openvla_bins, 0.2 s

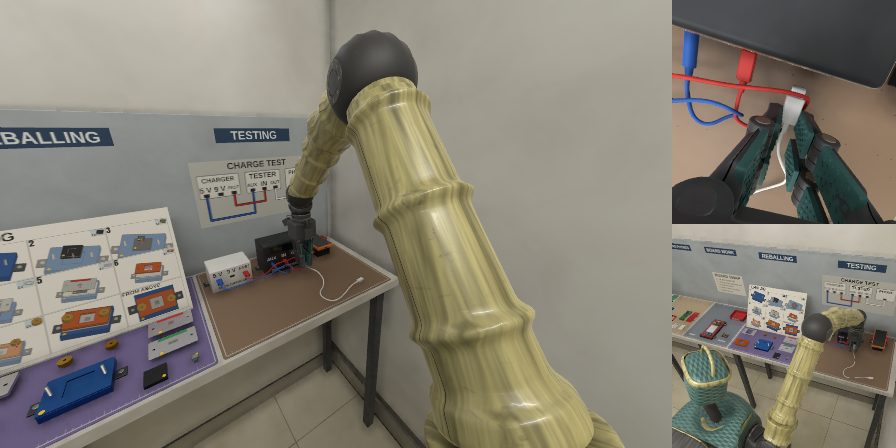R -112 123 849, 1 93 36, 81 -21 54, 15. Base. Camera 475, 0 -93 -36

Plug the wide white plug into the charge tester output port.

136 131 120 125 120 123 0 128 128 128
